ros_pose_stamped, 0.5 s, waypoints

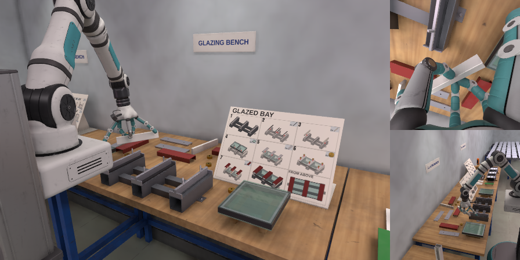R 523 208 116, 0 -12 -99, 57 82 -10, 11, tips 0 -13 132, 113 -37 129, 7 11 132, -7 11 132, -112 -36 130. Base. Camera -305 -687 512, 80 52 -30, 54 -84 -2
pose: {position: {x: 0.5231, y: 0.2079, z: 0.1160}, orientation: {x: 0.297, y: 0.953, z: -0.057, w: 0.019}}
gripper: {position: 0.0106}
thumb: {thumb_x: 0.0000, thumb_y: -0.0134, thumb_z: 0.1316}
index: {index_x: 0.1129, index_y: -0.0367, index_z: 0.1287}
middle: {middle_x: 0.0072, middle_y: 0.0111, middle_z: 0.1321}
ring: {ring_x: -0.0073, ring_y: 0.0111, ring_z: 0.1324}
little: {little_x: -0.1116, little_y: -0.0363, little_z: 0.1295}
base: {forward: 0.0000, left: 0.0000, turn_left: 0.000}

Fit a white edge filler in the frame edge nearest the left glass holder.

pose: {position: {x: 0.3990, y: 0.1718, z: 0.1145}, orientation: {x: 0.042, y: 0.995, z: -0.088, w: 0.004}}
gripper: {position: 0.0000}
thumb: {thumb_x: 0.0000, thumb_y: -0.0080, thumb_z: 0.1280}
index: {index_x: 0.1130, index_y: -0.0369, index_z: 0.1285}
middle: {middle_x: 0.0052, middle_y: 0.0070, middle_z: 0.1291}
ring: {ring_x: -0.0054, ring_y: 0.0069, ring_z: 0.1295}
little: {little_x: -0.1112, little_y: -0.0363, little_z: 0.1300}
base: {forward: -0.0001, left: 0.0007, turn_left: 0.000}
